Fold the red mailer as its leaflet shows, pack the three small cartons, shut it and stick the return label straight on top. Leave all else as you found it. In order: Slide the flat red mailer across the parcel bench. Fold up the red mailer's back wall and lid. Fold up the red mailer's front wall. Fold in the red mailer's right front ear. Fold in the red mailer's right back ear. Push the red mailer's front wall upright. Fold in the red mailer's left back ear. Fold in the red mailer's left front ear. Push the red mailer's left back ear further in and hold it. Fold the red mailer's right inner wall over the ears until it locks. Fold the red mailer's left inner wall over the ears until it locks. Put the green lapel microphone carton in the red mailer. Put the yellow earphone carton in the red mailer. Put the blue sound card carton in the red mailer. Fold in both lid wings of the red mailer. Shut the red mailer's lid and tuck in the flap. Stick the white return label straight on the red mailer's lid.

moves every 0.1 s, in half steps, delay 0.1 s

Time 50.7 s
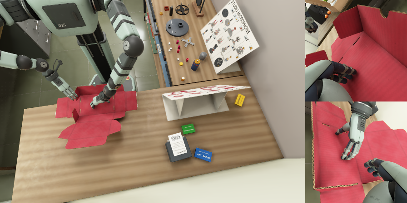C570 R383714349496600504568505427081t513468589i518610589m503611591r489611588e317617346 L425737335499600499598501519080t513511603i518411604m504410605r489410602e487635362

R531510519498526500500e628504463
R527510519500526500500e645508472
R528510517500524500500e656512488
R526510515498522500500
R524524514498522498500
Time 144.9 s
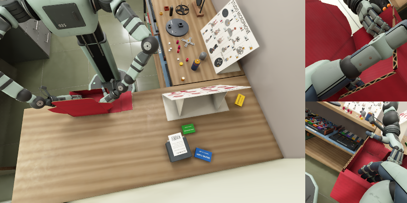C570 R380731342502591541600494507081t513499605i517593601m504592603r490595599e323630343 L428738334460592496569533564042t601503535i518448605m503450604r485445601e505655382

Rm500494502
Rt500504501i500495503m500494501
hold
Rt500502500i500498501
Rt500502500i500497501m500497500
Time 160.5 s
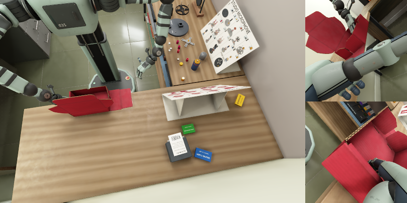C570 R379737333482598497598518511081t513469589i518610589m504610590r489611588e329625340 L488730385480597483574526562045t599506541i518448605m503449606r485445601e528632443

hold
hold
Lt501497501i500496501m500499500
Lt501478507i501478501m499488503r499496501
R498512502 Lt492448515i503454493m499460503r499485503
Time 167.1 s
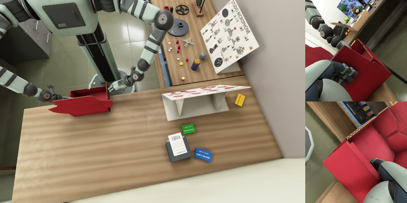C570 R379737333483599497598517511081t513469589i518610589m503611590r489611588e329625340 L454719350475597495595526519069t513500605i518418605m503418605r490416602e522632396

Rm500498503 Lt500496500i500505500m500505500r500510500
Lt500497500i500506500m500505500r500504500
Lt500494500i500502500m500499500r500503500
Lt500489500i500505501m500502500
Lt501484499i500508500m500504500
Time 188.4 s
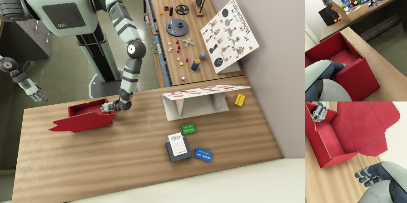C570 R354699335500600500556500417078t513494605i517584606m503584606r489585602e285612380 L440734330483592536597508524050t513492604i518429605m503429605r489429602e489645366

L501492508
L501492506
L501494504
L502496502
hold
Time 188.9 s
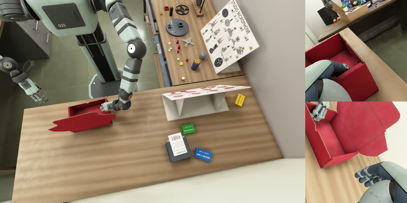C570 R354698335500600500556500417078t513494605i517584606m503584606r489585602e285612380 L439733331484591538597507524050t513492604i518429605m503429605r489429602e490644366

hold
R519472481500494500500t500499500i500502500m500502500r500502500 L494476501496496497500
R541446462500486500500t500495499i500505499m500506500r500505500 L488452498491492494500
R552436454500482500500t500494498i500506498m500507499r500506499 L495440495483494493500e536456512
R552440456500484500500 L501440494479496492500e537458518
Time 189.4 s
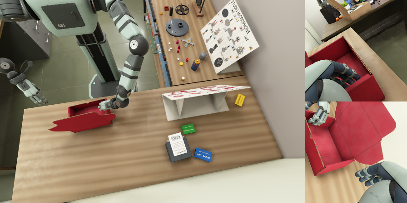C570 R359691329500600500562500422081t513492604i517587605m503588606r489588602e289604375 L438726330486593533596505527050t513492604i518429605m503429605r489429602e493639366

R542450465500486500500m500502499 L501444494479492490500
R529462474500490500500r500501500 L498454500484484489500
R522468477498492500500 L498458502484482487500
R526468476498490500500 L502456500486482487500
R538460466500486500500 L520438499489478492500
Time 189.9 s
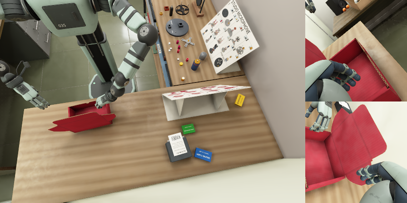C570 R369680320500600500570500429081t513487602i517591604m503591605r489592601e300593368 L438713328493599515593501538050t513492604i518429605m503429605r489429602e503628372

R548450453500484500500 L541416499493476495500
R555450448498482500500 L553404499495476495500
R560454447498480500500 L555402501495476495500e540454553
R560460445500478500500 L551402500494474497500e535460555
R558466443500478500500 L549402500494474497500e524460549
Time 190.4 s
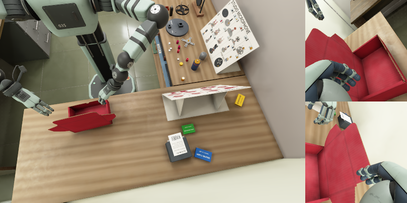C570 R383668306500600500582500442081t513487602i517591604m503591604r489592601e313586361 L450689327496600507582499558050t513492604i518429605m503429605r489429602e513615384

R561470439500480500500 L549402500495476495500e519460546
R561474439498480500500 L549404500495476495500e515464543
R563476440498478500500 L551404500495476495500e511466540
R558478445498480500500 L547410500495478495500e507470534
R536486468498488498500 L526442500498486498500
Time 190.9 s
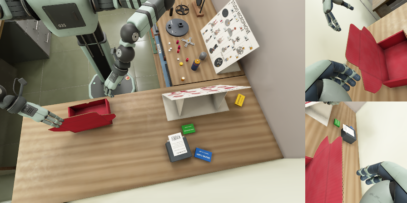C570 R401660289499600500592501460081t513487602i517591604m503591604r489592601e332587351 L464663326499600500566500575050t513492604i518429605m503429605r489429602e519605398

hold
R496498499500500500500
R494498501500500500500 L495500503
hold
hold
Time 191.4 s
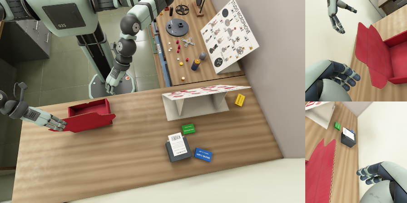C570 R403659286500600500593500463081t513487602i517591604m503591604r489592601e338589348 L466659326500600500563500578050t513492604i518429605m503429605r489429602e520603401

hold
R498500502 L498500502
L496500499
R496500501
hold
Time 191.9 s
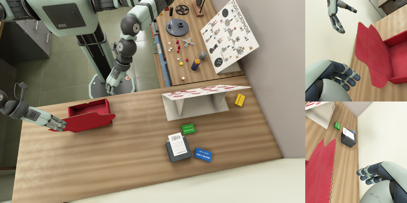C570 R404659286500600500593500463081t513487602i517591604m503591604r489592601e338589348 L466659326500600500563500578050t513492604i518429605m503429605r489429602e520603400

hold
hold
B502501502
B507505509
B515511519
B523518529
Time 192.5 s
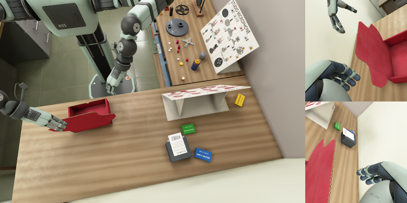C570 R405659286500600500593500464081t513487602i517591604m503591604r489592601e340589346 L468658326500600500562500579050t513492604i518429605m504429605r489429602e521603400

B530523537
B535528544
B541532551
L500496506498500499500 B544535556
B546537560
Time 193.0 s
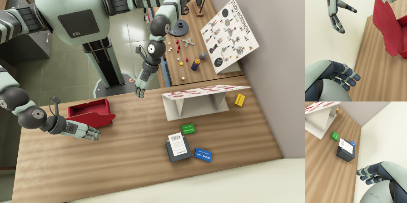C570 R445660273500600500598500479081t513487602i517591604m503591604r489592601e371589324 L500659322500600501549500587050t513492604i518429605m503429605r489429602e541603405

B547538561
B547538560
B546538560
B544536556
B540531550
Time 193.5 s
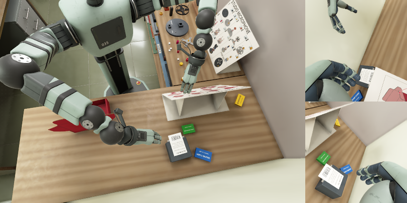C570 R507660268500600500600500502081t513487602i517591604m503591604r489592601e423589301 L550659328500600500528500596050t513492604i518429605m503429605r489429602e571602418

B535527544
B529523537
B522518529
B514511519
B507505509
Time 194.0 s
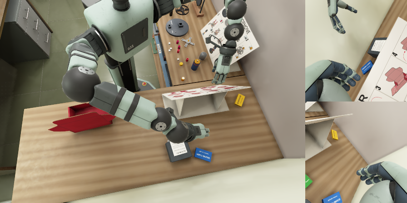C570 R552660273500600500598500518081t513487602i517591604m503591604r489592601e464589291 L585659339500600500512500599050t513492604i518429605m503429605r489429602e591602432

hold
hold
hold
hold
hold
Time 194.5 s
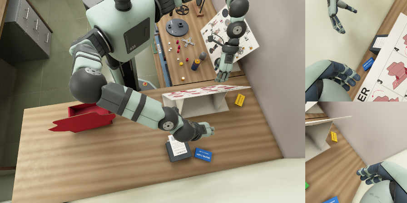C570 R553659273500600500598500519081t513487602i517591604m503591604r489592601e465589291 L585658340501600500511500599050t513492604i518429605m503429605r489429602e591602432

hold
hold
hold
hold
R511538512
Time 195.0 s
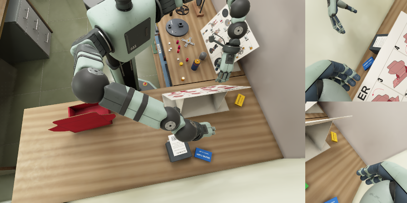C570 R554660273500600500598500519081t513487602i517591604m503591604r489592601e465589291 L586659340500600500511500599050t513492604i518429605m503429605r489429602e591602432

R528580525
R537598530500498500500
R537594528
R531592528
R524592530
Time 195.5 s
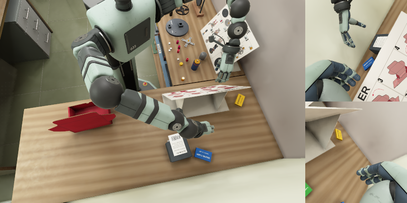C570 R561679279500600500598500520081t513487602i517591604m503591604r489592601e475599290 L586659340500600500511500599050t513492604i518429605m503429605r489429602e591602432

R515596532
R507598531
R499598528
R493600529e518576500
R493598526
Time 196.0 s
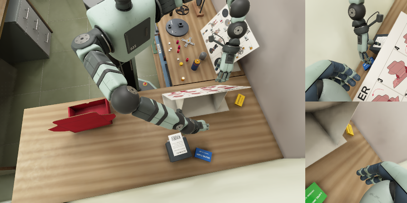C570 R565705287500600500598500519081t513487602i517591604m503591604r489592601e484615291 L586659340500600500511500599050t513492604i518429605m503429605r489429602e591602432

R491592522
R494554513
R496518507
hold
hold
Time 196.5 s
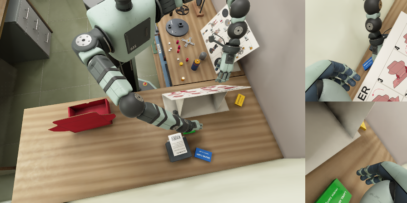C570 R565724292500600500598500519081t513487602i517591604m503591604r489592601e487629292 L586659340500600500511500599050t513492604i518429605m503429605r489429602e591602432

hold
hold
R496498499
R496496499
R496496499
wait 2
